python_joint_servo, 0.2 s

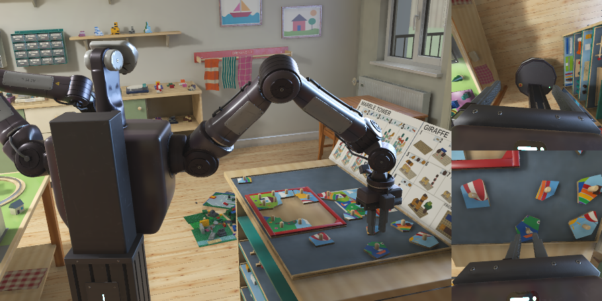R joints 19 140 -88 94 -29 43 -128, 54 -702 79, 0 0 -100, 32 -95 0, 24. L joints 162 43 -117 141 -65 51 -173, 283 138 205, 0 0 -100, 0 -100 0, 110. Torso joints 584. Base. Camera -983 -361 667, 95 6 -32, 5 -100 -4
right.servo_j([0.340, 2.451, -1.529, 1.638, -0.515, 0.754, -2.230])
right.gripper.move(0.024)
left.servo_j([2.824, 0.751, -2.040, 2.463, -1.133, 0.888, -3.014])
left.gripper.move(0.110)
torso.move(0.584)
base.move(0.000, 0.000, 0.000)

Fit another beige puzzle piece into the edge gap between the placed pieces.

right.servo_j([0.347, 2.424, -1.541, 1.629, -0.505, 0.735, -2.227])
left.servo_j([2.824, 0.750, -2.041, 2.462, -1.133, 0.888, -3.015])
